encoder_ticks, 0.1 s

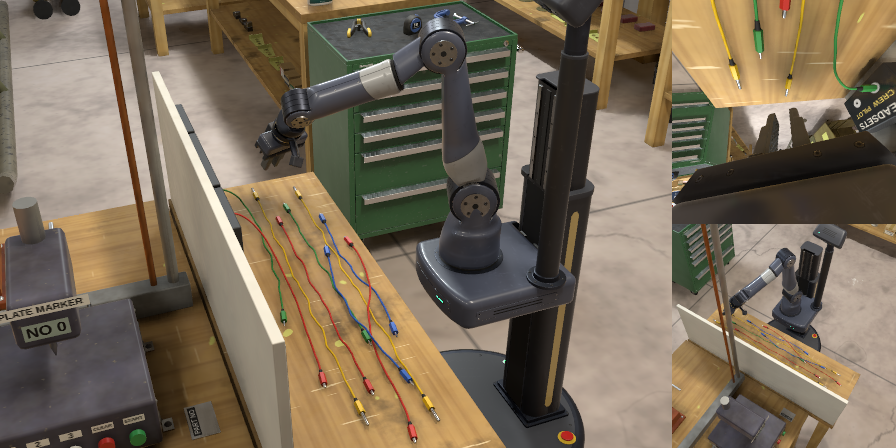R joints 22 18 91 -33 51 65, 468 -264 114, 19 -54 -82, 94 34 0, 18. Torso joints 426. Base. Camera 890 1478 1051, -27 -80 -53, -94 33 -3
2295,2253,3084,1671,2632,2792,18,426,0,0,2048

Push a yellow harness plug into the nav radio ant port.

2290,2320,3021,1642,2689,2903,18,426,0,0,2048
